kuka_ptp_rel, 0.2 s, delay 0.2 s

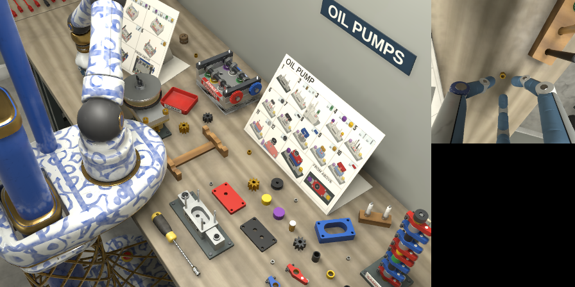R joints -53 56 30 91 -38 44 -73, 209 490 59, 1 -1 -100, -99 12 -1, 34, tips 0 -25 147, 22 12 146, -22 13 147. Torso joints 583. Base. Camera -187 -869 1236, 38 55 -74, 83 -56 1

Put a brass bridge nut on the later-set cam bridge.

PTP_REL {A1 0.21, A2 0.31, A3 0.13, A4 -0.01, A5 -0.16, A6 -0.28, A7 -0.53}
GRIP(33.5)
SET_thumb({thumb_x 0.0, thumb_y 1.0, thumb_z 0.0})
SET_index({index_x -0.6, index_y -0.5, index_z 0.9})
SET_middle({middle_x 1.0, middle_y -0.4, middle_z 0.0})
